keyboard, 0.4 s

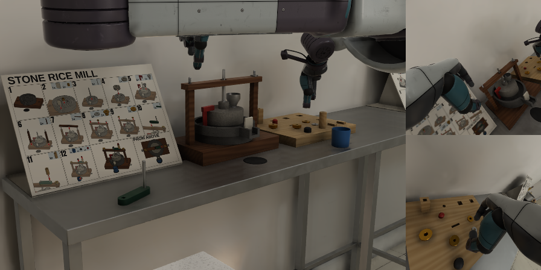R 350 321 1656, -1 100 3, 23 -3 97, 18, tips 24 31 133, 25 85 136, 8 54 93. L -21 113 1265, -2 91 42, 25 41 -88, 26, tips 22 -26 153, 22 -91 155, 9 -54 93. Base. Camera 419, 0 25 97, 100 0 0

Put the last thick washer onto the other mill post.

R> d32 f31 w17 i1 e12 l1 L> x1
